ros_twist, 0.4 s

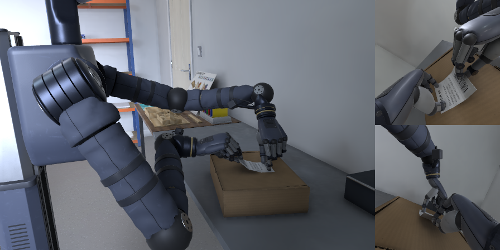R 495 -43 108, 73 -11 -68, 62 -31 72, 0, tips 16 42 124, 17 52 124, 7 45 63, -10 43 56, -22 42 51. L 575 -66 90, 1 0 -100, 22 97 0, 23, tips 15 -21 125, 14 -74 126, 7 -44 74, -10 -40 66, -21 -39 59. Base. Camera 137 -804 433, 25 94 -25, 96 -27 -4

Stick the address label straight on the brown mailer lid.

right_twist: {linear: {x: 0.010, y: -0.002, z: 0.002}, angular: {x: 0.00, y: 0.00, z: 0.00}}
right_gripper: {position: 0.000}
right_thumb: {thumb_x: -0.005, thumb_y: -0.029, thumb_z: 0.007}
right_index: {index_x: -0.005, index_y: 0.026, index_z: 0.007}
right_middle: {middle_x: 0.000, middle_y: 0.000, middle_z: 0.000}
right_ring: {ring_x: 0.000, ring_y: 0.000, ring_z: 0.000}
right_little: {little_x: 0.000, little_y: 0.000, little_z: 0.000}
left_twist: {linear: {x: 0.001, y: 0.000, z: 0.003}, angular: {x: 0.00, y: 0.00, z: 0.00}}
left_gripper: {position: 0.028}
left_thumb: {thumb_x: 0.002, thumb_y: -0.006, thumb_z: -0.001}
left_index: {index_x: 0.001, index_y: 0.006, index_z: 0.000}
left_middle: {middle_x: 0.000, middle_y: 0.000, middle_z: 0.000}
left_ring: {ring_x: 0.000, ring_y: 0.000, ring_z: 0.000}
left_little: {little_x: 0.000, little_y: 0.000, little_z: 0.000}
cmd_vel: {linear: {x: 0.000, y: 0.000}, angular: {z: 0.000}}
